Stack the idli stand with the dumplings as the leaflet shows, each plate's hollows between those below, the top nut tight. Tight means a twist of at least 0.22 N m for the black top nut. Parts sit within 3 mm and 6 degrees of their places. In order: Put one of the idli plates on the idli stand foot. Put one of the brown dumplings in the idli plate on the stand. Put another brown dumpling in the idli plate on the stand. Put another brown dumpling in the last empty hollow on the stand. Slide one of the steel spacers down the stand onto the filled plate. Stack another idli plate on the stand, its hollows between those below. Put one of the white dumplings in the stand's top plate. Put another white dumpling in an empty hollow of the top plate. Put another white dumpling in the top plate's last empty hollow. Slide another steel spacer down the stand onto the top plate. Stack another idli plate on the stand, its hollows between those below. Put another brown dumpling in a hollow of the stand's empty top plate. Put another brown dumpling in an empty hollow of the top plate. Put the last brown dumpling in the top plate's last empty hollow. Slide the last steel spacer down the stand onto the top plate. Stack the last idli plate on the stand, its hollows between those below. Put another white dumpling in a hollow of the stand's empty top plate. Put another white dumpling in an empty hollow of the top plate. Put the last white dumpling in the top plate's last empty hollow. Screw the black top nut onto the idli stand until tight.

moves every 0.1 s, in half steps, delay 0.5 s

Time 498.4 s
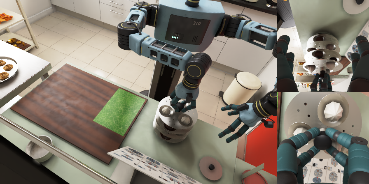C549 R557645358500600500598500483010t519487630i519513629m481513629r481487630e500599410 L602647341465593514463500407112t519566631i519434631m481434631r481566631e658590401

R498500504500474500500i500499500r500501500
R498498504500426500500
R499498503500384500500
R499498503500364500500
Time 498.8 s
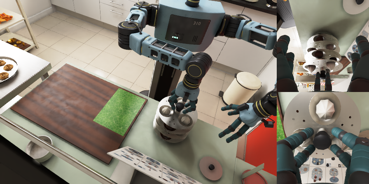C549 R557645358500600500593500463031t518476631i519524631m481523631r481476631e500598409 L602647341465593514463500407112t519566631i519434631m481434631r481566631e659590401

R499500503500358500500
R498500504500356500500
R497498502499356498500
R497498502499356498500
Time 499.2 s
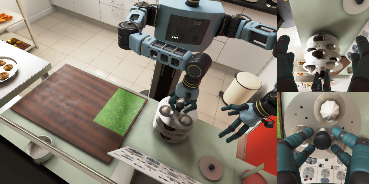C549 R557645358500600500599500488030t518477631i519523631m481523631r481477631e500599409 L602647341465593514463500407112t519566631i519434631m481434631r481566631e658590401

R499498503499356498500
R499500503498356501500
R499500503498356501500
R499500503498356501500
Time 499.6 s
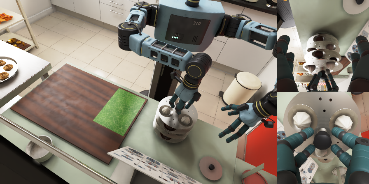C549 R557645358500600500573500569030t518477631i519523631m481523631r481477631e501599409 L602647341465593514463500407112t519566631i519434631m481434631r481566631e658590400

R499498503500358500500
R499498503500358500500
R499498503499356498500
R498500504499356498500
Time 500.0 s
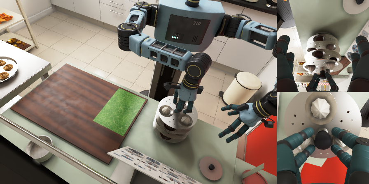C549 R557645358500600500492500600030t518477631i519523631m481523631r481477631e500600409 L602647341465593514463500407112t519566631i519434631m481434631r481566631e658590401

R497500502499356498500
R497498502500356500500
R499498503500356500500
R499498503500356500500
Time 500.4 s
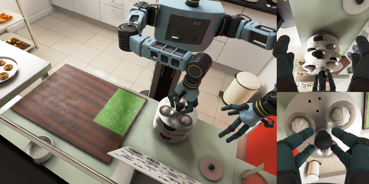C549 R557645358500600500418500557030t518477631i519523631m481523631r481477631e501600409 L602647341465593514463500407112t519566631i519434631m481434631r481566631e658590401

R499500503500356500500
R499498503500358500500
R498498504499358498500t500505500i500495500m500496500r500505500
R498498504499356498500
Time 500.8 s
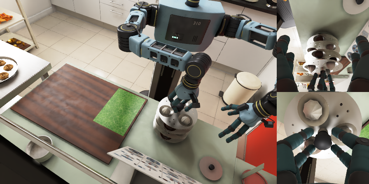C549 R557645358500600500404500471030t518477631i519523631m481523631r481477631e500601409 L602647341465593514463500407112t519566631i519434631m481434631r481566631e658590401

R497500502500356500500t500505500i500495500m500496500
R498500501500356500500t500505500i500495500m500496500r500505500
R499500503500384500500t500505500i500495500m500496500r500505500
R499498503500434500500m500496500
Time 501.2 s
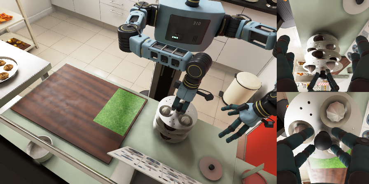C549 R557645358500600500462500408030t518477631i519523631m481523631r481477631e501601409 L602647341465593514463500407112t519566631i519434631m481434631r481566631e658590401

R499498503500500500500t500501500i500499500m500499500r500501500
R498498501500564500500t500503498i500494497m500495498r500506497
R498500501500610500500t500506497i500489495m500490496r500512495
R499500503500632500500t500508496i500487494m500488495r500513494
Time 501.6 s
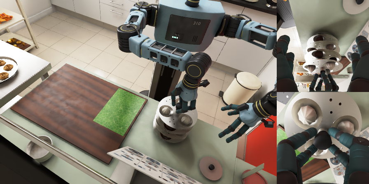C549 R557645358500600500547500412017t518483631i519517631m481519631r481483631e500601409 L602647341465593514463500407112t519566631i519434631m481434631r481566631e658590401

R499498503500638500500t500509497i500488495m500488496r500513495
R499498503500640500500
R499498503500640500500i500488495m500490496
R499498503500640500500
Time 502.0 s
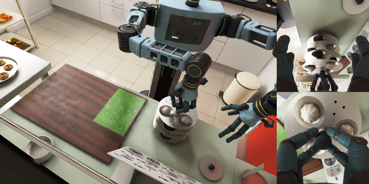C549 R557645358500600500542500409011t519486631i519513630m481515630r481485630e500601409 L602647341465593514463500407112t519566631i519434631m481434631r481566631e658590400

R499498503500640500500
R499498503500640500500t500506497
R499498503500640500500
R499500503500640500500i500489495r500511495
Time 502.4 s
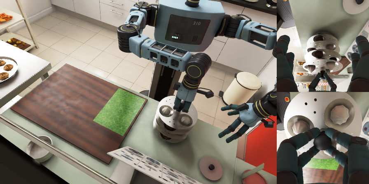C549 R557645358500600500460500408007t519488630i519512629m481513630r481487630e501601409 L602647341465593514463500407112t519566631i519434631m481434631r481566631e658590400

R499500503500640500500
R499500503500640500500
R499500503500640500500t499506498i500488495r500512495
R499500503500640500500
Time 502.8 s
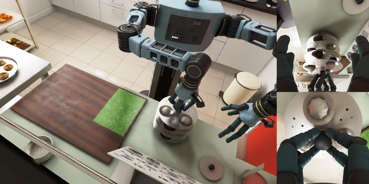C549 R557645358500600500402500482007t519488629i519512629m481513630r481487630e500601409 L602647341465593514463500407112t519566631i519434631m481434631r481566631e658590401

R499500503501640502500
R499500503501640502500
R501500502500640500500
R501500502500640500500
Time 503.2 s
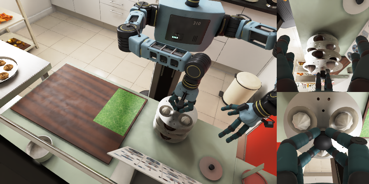C549 R557645358501600500423500563007t519488629i519512629m481513630r481487630e500601409 L602647341465593514463500407112t519566631i519434631m481434631r481566631e658590401

R499500503500614500500
R499500503500568500500
R499500503500528500500
Rt500508497i500488495m500488495r500513495
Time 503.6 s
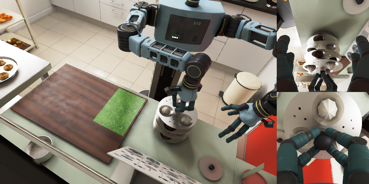C549 R557645358500600500487500599007t519488630i519512629m481513630r481488630e500601409 L602647341465593514463500407112t519566631i519434631m481434631r481566631e658590400

hold
hold
R501500502500544500500
R501500502500588500500
